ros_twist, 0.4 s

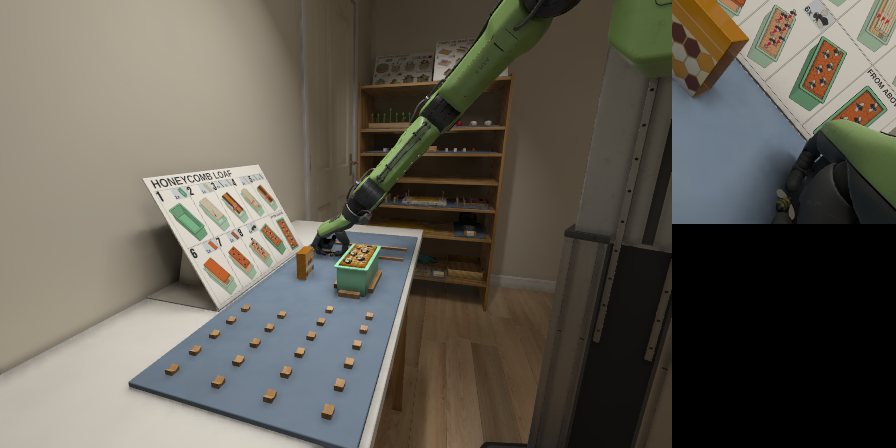R 190 -633 6, -13 -15 -98, 62 -78 3, 11, tips 17 28 106, 18 66 108, 7 43 74, -10 40 66. Base. Camera 761 38 330, -64 -73 -25, -75 66 -1

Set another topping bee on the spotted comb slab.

twist: {linear: {x: 0.000, y: 0.000, z: 0.000}, angular: {x: 0.00, y: 0.00, z: 0.00}}
gripper: {position: 0.017}
thumb: {thumb_x: 0.000, thumb_y: -0.002, thumb_z: 0.001}
index: {index_x: 0.000, index_y: 0.002, index_z: 0.001}
middle: {middle_x: 0.000, middle_y: 0.000, middle_z: 0.000}
ring: {ring_x: 0.000, ring_y: 0.000, ring_z: 0.000}
cmd_vel: {linear: {x: 0.000, y: 0.000}, angular: {z: 0.000}}
